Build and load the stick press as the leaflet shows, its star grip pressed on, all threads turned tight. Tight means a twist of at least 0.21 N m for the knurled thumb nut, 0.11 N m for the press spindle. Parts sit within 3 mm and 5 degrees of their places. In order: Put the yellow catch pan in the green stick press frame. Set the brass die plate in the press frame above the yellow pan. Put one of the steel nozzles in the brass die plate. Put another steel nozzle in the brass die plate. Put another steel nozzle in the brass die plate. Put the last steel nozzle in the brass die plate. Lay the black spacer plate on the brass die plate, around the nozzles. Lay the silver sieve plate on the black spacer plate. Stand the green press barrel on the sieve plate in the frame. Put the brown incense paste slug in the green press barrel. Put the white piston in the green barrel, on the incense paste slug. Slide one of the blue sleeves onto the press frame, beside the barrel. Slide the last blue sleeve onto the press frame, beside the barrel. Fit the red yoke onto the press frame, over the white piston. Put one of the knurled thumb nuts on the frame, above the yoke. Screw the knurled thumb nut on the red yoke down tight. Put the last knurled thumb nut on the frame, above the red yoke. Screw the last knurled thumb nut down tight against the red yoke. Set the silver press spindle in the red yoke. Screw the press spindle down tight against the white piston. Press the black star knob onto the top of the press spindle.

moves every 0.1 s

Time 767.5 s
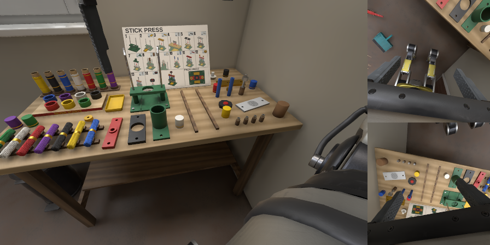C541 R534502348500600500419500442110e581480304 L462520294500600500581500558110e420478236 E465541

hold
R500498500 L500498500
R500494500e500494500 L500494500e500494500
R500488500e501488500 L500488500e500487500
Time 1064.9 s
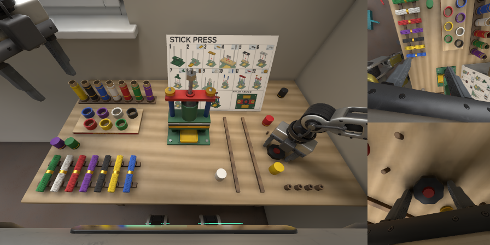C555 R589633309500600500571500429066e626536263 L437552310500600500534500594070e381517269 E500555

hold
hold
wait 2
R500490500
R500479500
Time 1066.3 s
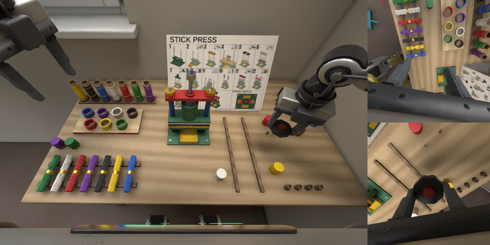C555 R574596313500600499591499458055e626526265 L437552310500600500534500594070e381517269 E500555

R463466510500478500500
R463466511500478501500e481482530
R462467512500477501500e479482530
R461469512500477500500e475483531
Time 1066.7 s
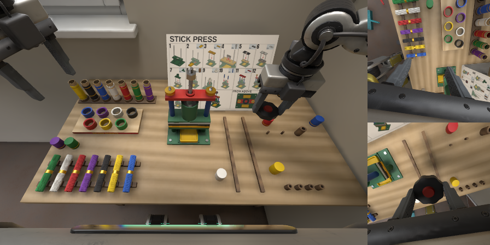C555 R558580318500600500600500491055e618519279 L437552310500600500534500594070e381517269 E500555

R460470511500477500500e473485530
R460470512500477500500e471486528
R459471512500478501500e468485526
R459473512500478501500
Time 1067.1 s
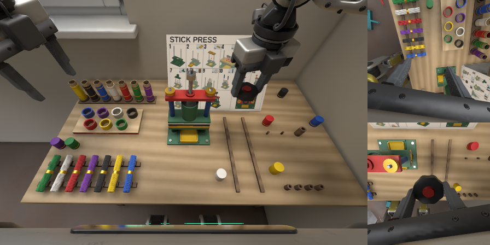C555 R539567323500600499596500526055e604513292 L437552310500600500534500594070e381517269 E500555

R458474512500478500500
R457475513500479500500
R457477513500481500500
R458481513501483501500
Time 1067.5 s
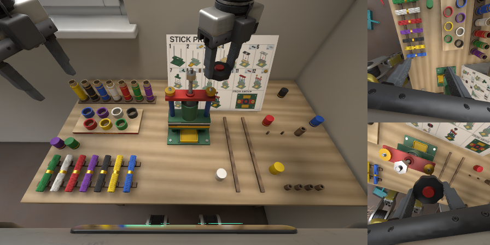C555 R521556329501600499583500556055e586507301 L437552310500600500534500594070e381517269 E500555

R462488511501486501500
R470495509500489500500
R481504505500493500500
R491510503501496500500
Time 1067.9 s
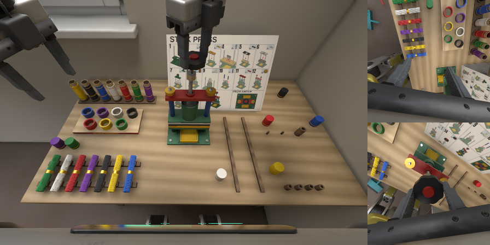C555 R507554332500600499572500569055e573506305 L437552310500600500534500594070e381517269 E500555

R497508501
hold
hold
hold
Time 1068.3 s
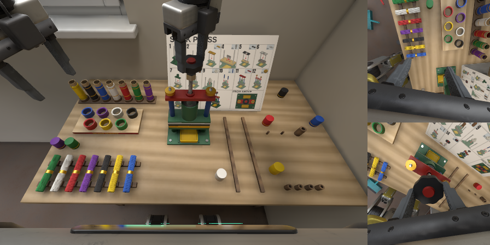C555 R506556333501600500571500570055e572507306 L437552310500600500534500594070e381517269 E500555

R501500500
R501502501500500501500
R501504501
R501504500
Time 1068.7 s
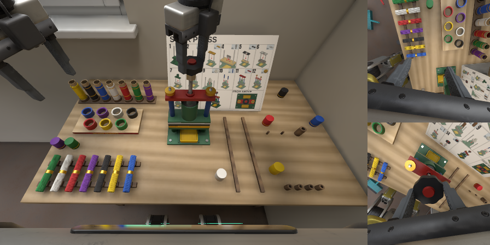C555 R507557333500600500571500570055e573508305 L437552310500600500534500594070e381517269 E500555

R500504500
R500504500
R500505500
R500505500
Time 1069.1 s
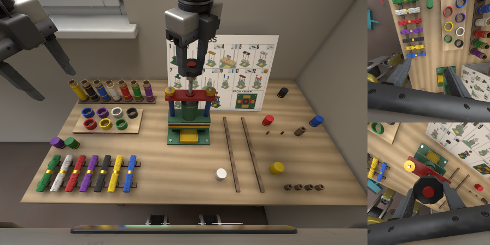C555 R507559333500600500571500570055e573509306 L437552310500600500534500594070e381517269 E500555

R500505500
R500505500
R500504500
R500504500
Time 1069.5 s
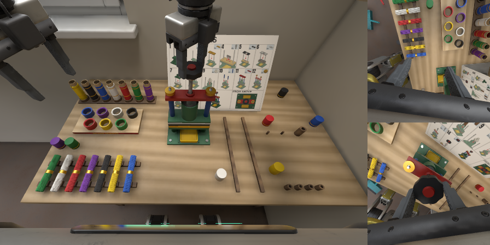C555 R507560333500600500571500570055e574510306 L437552310500600500534500594070e381517269 E500555

R500506500
R500500500
hold
hold
hold
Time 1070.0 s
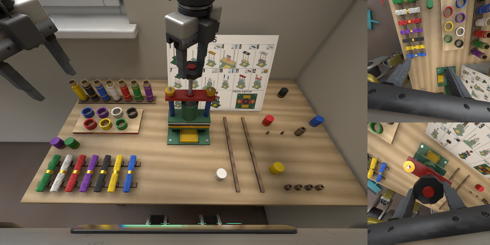C555 R507560333500600500571500570055e574510306 L437552310500600500534500594070e381517269 E500555

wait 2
R500503500
R500507500
R500510500
R500513500
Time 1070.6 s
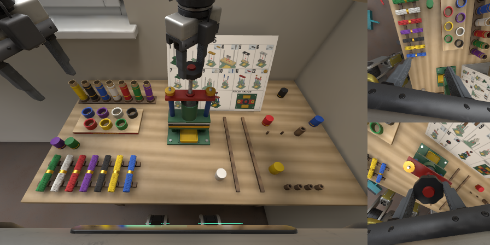C555 R506561333499600501571500570055e574510306 L437552310500600500534500594070e381517269 E500555

R500516500
R501518500
hold
R501519500
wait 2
R501513500
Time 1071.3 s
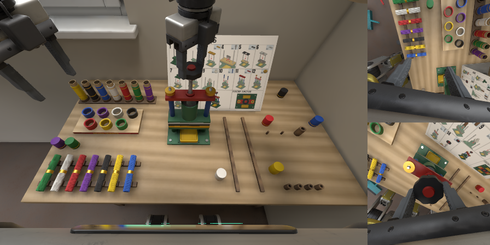C555 R506561334499600501571500570055e574510307 L437552310500600500534500594070e381517270 E500555

R501508500
R500503500
R500499500
R500497500
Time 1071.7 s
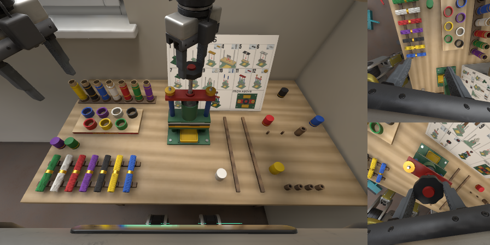C555 R506560333499600501571500570055e574510306 L437552310500600500534500594070e381517269 E500555

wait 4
R500500500500500500500
hold
hold
hold
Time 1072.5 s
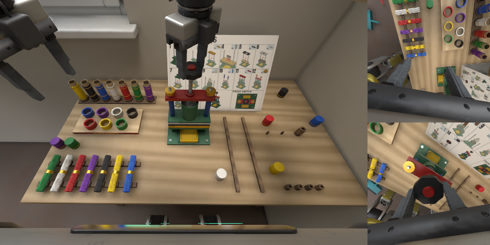C555 R506561333499600501571500570055e574510306 L437552310500600500534500594070e381517269 E500555

R500500500500500500517
hold
hold
hold
R501496499500499500500
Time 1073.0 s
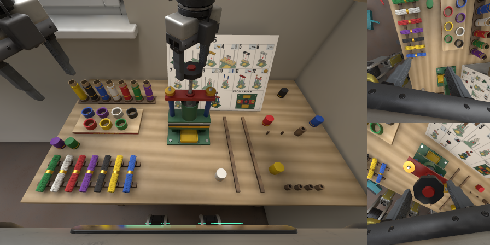C555 R507560333499600501571500570072e574510306 L437552310500600500534500594070e381517269 E500555

R502486499499497500500
R508480498499494500500
R519482493500490500500
R531488488500485500500
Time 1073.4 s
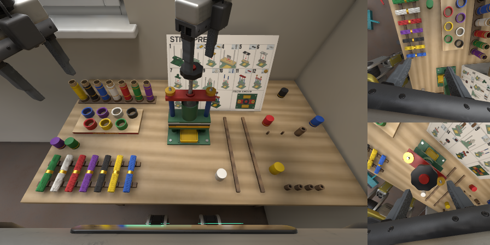C555 R513553331499600500562500579072e578507304 L437552310500600500534500594070e381517269 E500555

R541495485500479500500
R547500482500475500500
R550501481499473499500
R550499481499473499500
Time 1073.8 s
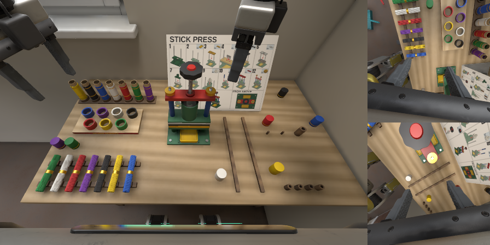C555 R533552323500600500527500596072e596510296 L437552310500600500534500594070e381517269 E500555

R549495481500472500500
R549493482500472500500
R549491482499473499500
R546492483499476499497e529505466
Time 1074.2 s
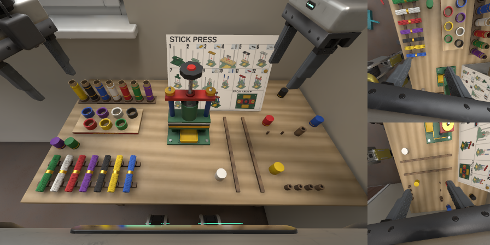C555 R555549315500600500486500599072e614514282 L437552310500600500534500594070e381517269 E500555

R539497485500481499497e524505468
R530503488500485499500
R518510493499490500500
R508512498499494500500
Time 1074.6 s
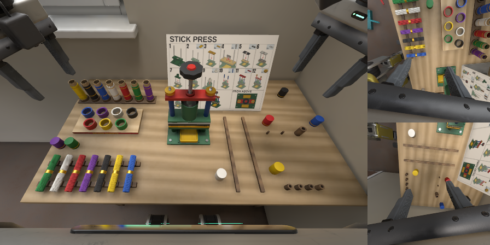C555 R566551311500600499467500594069e622517271 L437552310500600500534500594070e381517269 E500555

R502507500
R500502500
hold
hold
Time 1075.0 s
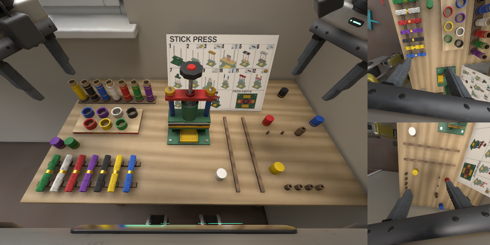C555 R567552311500600499466501594069e623518270 L437552310500600500534500594070e381517269 E500555

hold
hold
hold
hold
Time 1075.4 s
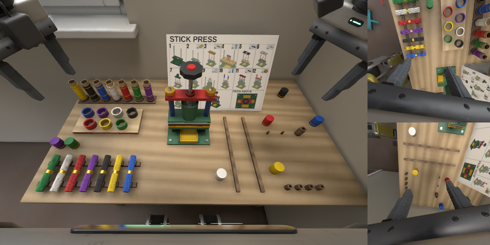C555 R567552311500600499466501594069e623518270 L437552310500600500534500594070e381517269 E500555

done
